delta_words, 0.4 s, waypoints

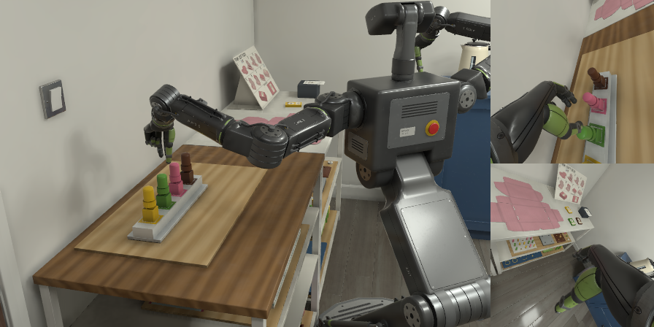R 612 394 1925, 0 100 0, -34 0 94, 96, tips 15 -12 123, 21 106 124, 4 106 125, -13 107 122, -28 104 102. L -245 515 1395, -4 100 2, 36 3 -93, 39, tips 15 -20 124, 24 -74 125, 6 -74 125, -10 -41 63, -22 -40 58. Base. Camera 707, -1 36 93, 100 3 0

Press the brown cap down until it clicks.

R right 0 tipaway 0 L right 30 down 2 away 107 tipnear 1 ccw 7 tipright 2 close 1t500500500i500500500m500500500r500500502l500500500 B500500500
